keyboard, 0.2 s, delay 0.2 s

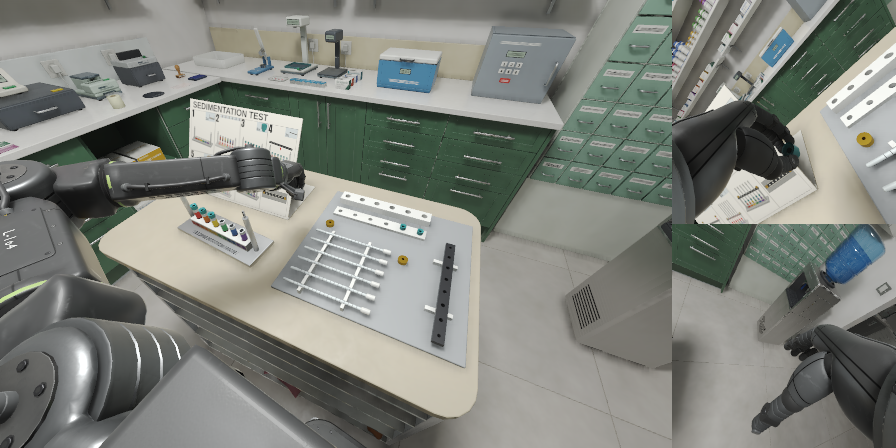R 474 281 69, 0 100 0, 85 0 53, 81, tips 13 -10 103, 18 89 104, 3 90 105, -11 90 102, -24 88 86. L -101 376 498, 0 96 28, -31 27 -91, 10, tips 13 -29 104, 20 -53 105, 5 -51 105, -8 -35 47, -18 -35 43. Base. Head 29 45. Camera 1397, 0 70 71, 100 0 0

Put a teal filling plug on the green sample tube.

L> a47 f3 s5 q5 j1 x10
